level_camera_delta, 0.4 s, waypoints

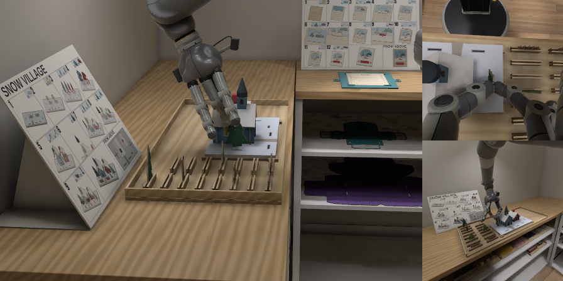R 32 427 1507, 47 87 -14, -16 -7 -98, 0, tips 0 -10 175, 30 108 170, 0 9 177, -30 102 174. Base. Camera 531, -1 31 95, 100 2 0

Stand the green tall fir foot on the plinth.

R498504502496503500500t500525485i500501499m500458472r500506496
